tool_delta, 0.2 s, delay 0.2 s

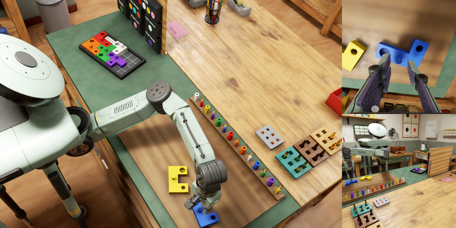R 153 1094 418, 0 100 0, 64 0 -77, 31. Base. Camera 2079, 3 81 59, 100 -4 0

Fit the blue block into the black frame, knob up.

R500500528499500500495 B500500500
